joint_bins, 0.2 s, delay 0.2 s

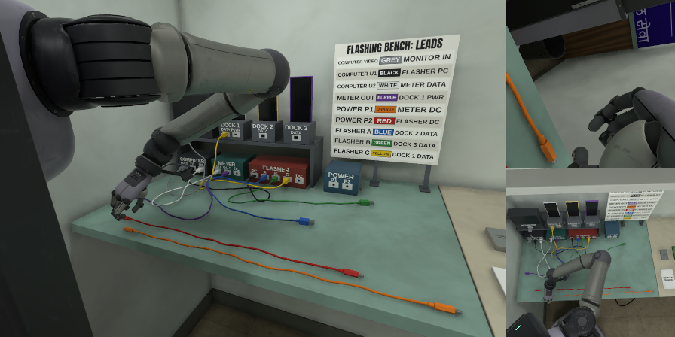R joints 88 58 59 121 -60 -42 -119, 314 -51 51, 24 36 -90, -83 56 0, 12, tips 14 22 91, 14 56 91, 6 37 62, -8 34 56. Torso joints 807. Base. Camera -330 -268 362, 94 -13 -33, -16 -99 -5

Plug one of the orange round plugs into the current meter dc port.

128 128 128 127 129 128 128 38 128 128 128 128 128 128 128 128 128 128 128 128 128 128 128 128
